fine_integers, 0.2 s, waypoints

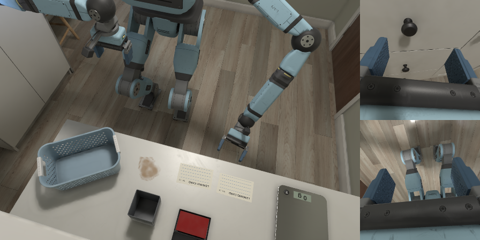R 511 7 1077, 0 0 -100, 0 -100 0, 94. L 568 497 682, 94 -23 -26, -24 -97 0, 94. Camera 1034 361 1659, -50 -11 -86, -26 96 3
51099,750,107728,-31414,0,3,9400,56827,49745,68199,23620,-2837,18115,9400

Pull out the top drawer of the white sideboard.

50663,-816,107729,-31409,2,4,9400,58362,49732,67597,23622,-2832,18107,5800
